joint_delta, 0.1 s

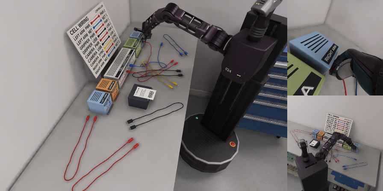R joints 138 59 115 71 -32 27 -75, 105 -738 53, 9 -15 -98, -85 -53 1, 6, tips 13 30 104, 18 48 106, 7 48 105, -9 36 47, -18 35 43. Torso joints 633. Base. Camera 993 237 831, -46 -50 -73, -74 67 0

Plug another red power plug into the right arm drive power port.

R505497495504501500498494t500499500i500501500m500501500r500500500l500500500 B500500500
